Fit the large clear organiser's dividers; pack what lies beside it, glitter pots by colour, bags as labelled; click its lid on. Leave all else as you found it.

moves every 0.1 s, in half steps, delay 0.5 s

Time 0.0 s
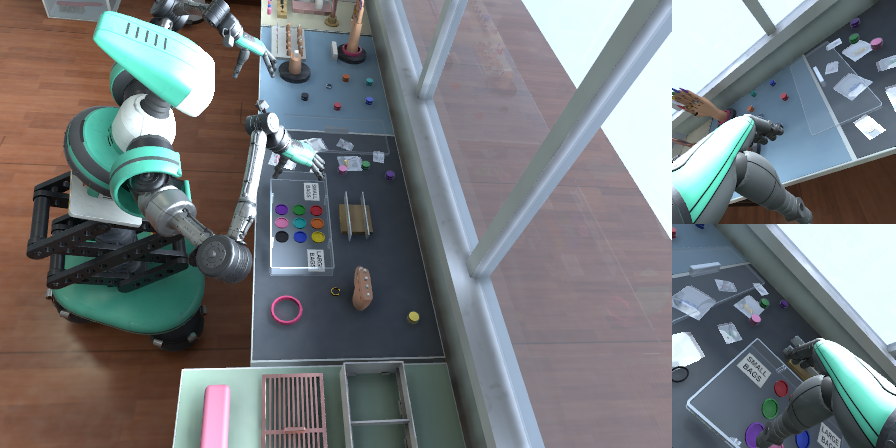C552 R506740474499600499596501527096t515488623i521606624m504606625r487607622l472604602e470727391 L467731568500600501404500473096t515512623i521394624m504394625r487393622l472396602e394720621

hold
R498492500 L498492500
R496478498500500498500e503496506 L496478498500500498500e506494499
R496460498e501488508 L496462498e508484499
R496448498502500498500e495472509 L494450499e506468495
R496442500e497468512 L494444499e507464493
R498452500e497470510 L498452498e505466493
R500462500e493470507 L502462500500500500500e499468494
R500466500e490468505 L502464500e495468494
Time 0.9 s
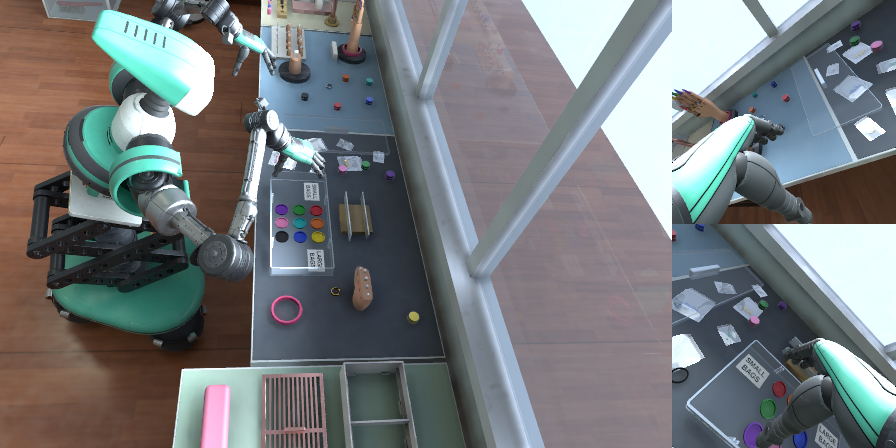C552 R506737474500600499596500527096t515488623i521606624m504606625r487607622l472604602e470727392 L467728568501600501404501473096t515512623i521394624m504394625r487393622l472396602e395719621

R500460500e490466505 L500460500e495466494
R498464500e488468505 L498464500e493468495
R500464500e488466505 L500464500e493466493
R502462500e488464505 L502462500e495466492
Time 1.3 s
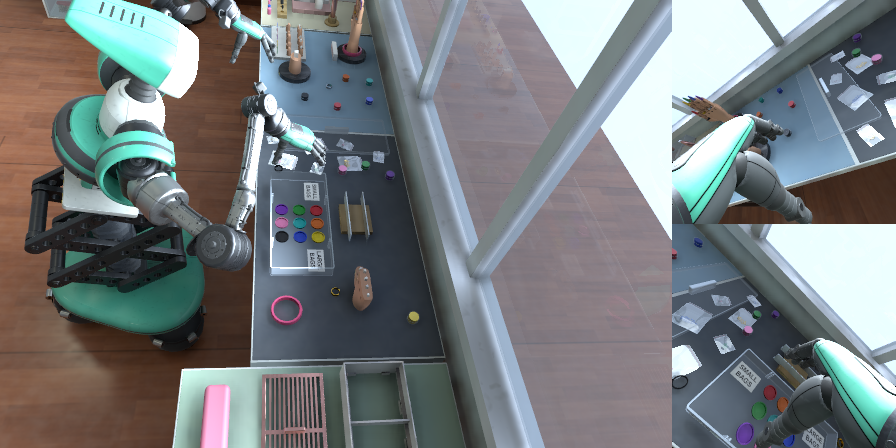C552 R505725474501600500596499527096t515488623i521606624m504606625r487607622l472604602e469721394 L466717568501600501404501473096t515512623i521394624m504394625r487393622l472396602e396712620

R502464500e491468507 L502464502e497470492
R502468502e491472509 L502468502e499474492
R502472502e491476509 L502472500e499476492
R502480500498500502500e489482509 L502480500500500502500e497480492
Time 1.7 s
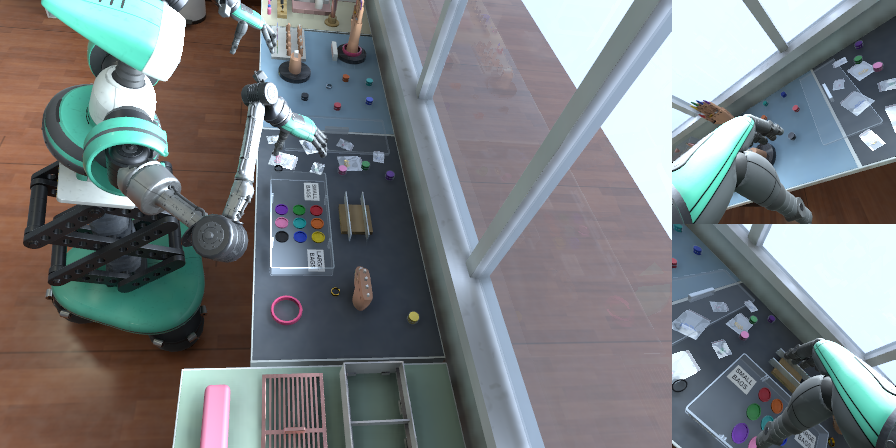C552 R505717474500600500596500527096t515488623i521606624m504606625r487607622l472604602e467714395 L466709568501600501404501473096t515512623i521394624m504394625r487393622l472396602e396705619

R502494500e493498509 L504494502e501496494
Re499506506 Le504506496
hold
hold
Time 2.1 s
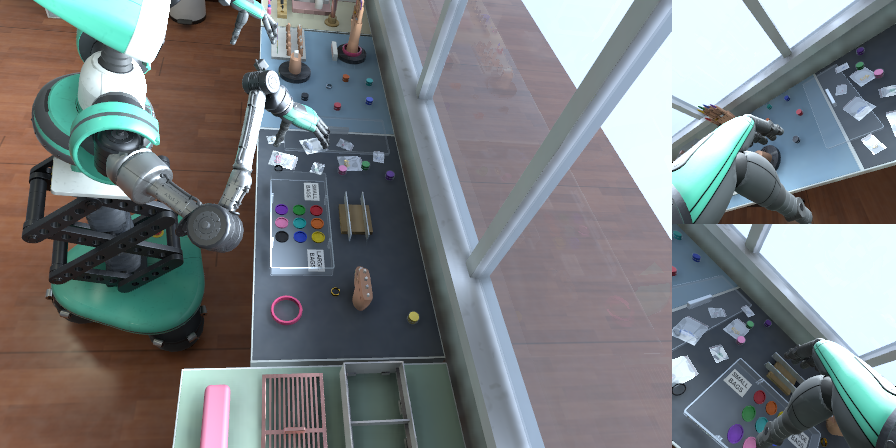C552 R506710474500600500596500527096t515488623i521606624m504606625r487607622l472604602e465707396 L467701568501600501404501473096t515512623i521394624m504394625r487393622l472396602e395698617

hold
hold
R498498500 B503498496
B510495486
